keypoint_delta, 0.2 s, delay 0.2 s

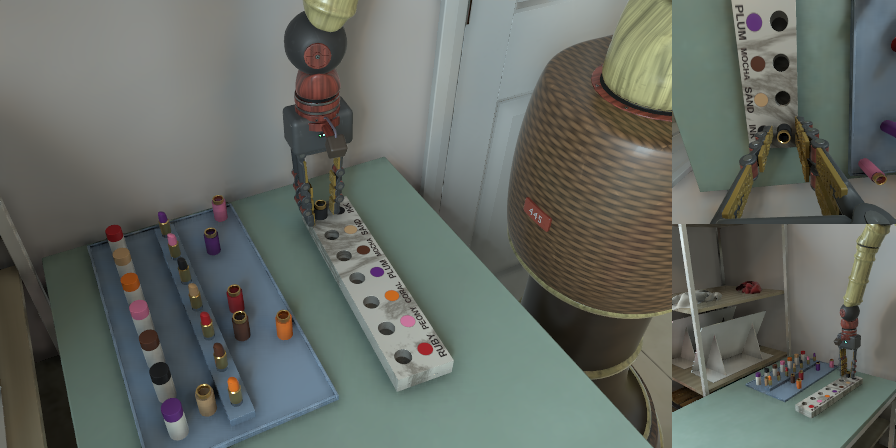R -27 649 769, 0 100 0, -93 0 -37, 34. Base. Camera 1480, 0 67 74, 100 0 0

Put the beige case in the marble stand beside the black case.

R500484500503501502495501499 B500500500
